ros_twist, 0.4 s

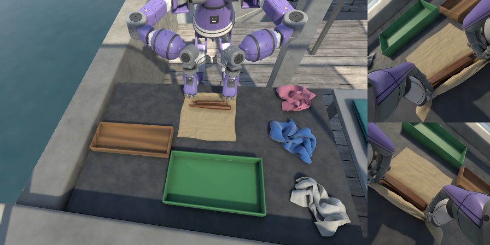R 512 -105 873, -37 4 -93, 92 -9 -38, 0, tips 14 50 121, 20 55 125, 5 55 124, -13 52 122. L 527 55 873, -38 4 -93, -92 9 38, 0, tips 15 -45 122, 21 -57 125, 5 -54 124, -13 -52 122. Base. Camera 1169 -38 1647, -52 -12 -85, -7 99 -11

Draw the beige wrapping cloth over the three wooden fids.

right_twist: {linear: {x: 0.060, y: -0.005, z: -0.012}, angular: {x: 0.04, y: 0.43, z: 0.00}}
right_gripper: {position: 0.000}
right_thumb: {thumb_x: 0.000, thumb_y: 0.000, thumb_z: 0.000}
right_index: {index_x: 0.000, index_y: 0.000, index_z: 0.000}
right_middle: {middle_x: 0.000, middle_y: 0.000, middle_z: 0.000}
right_ring: {ring_x: 0.000, ring_y: 0.000, ring_z: 0.000}
left_twist: {linear: {x: 0.061, y: -0.004, z: -0.013}, angular: {x: 0.04, y: 0.41, z: 0.00}}
left_gripper: {position: 0.000}
left_thumb: {thumb_x: 0.000, thumb_y: 0.000, thumb_z: 0.000}
left_index: {index_x: 0.000, index_y: 0.000, index_z: 0.000}
left_middle: {middle_x: 0.000, middle_y: 0.000, middle_z: 0.000}
left_ring: {ring_x: 0.000, ring_y: 0.000, ring_z: 0.000}
cmd_vel: {linear: {x: 0.000, y: 0.000}, angular: {z: 0.000}}
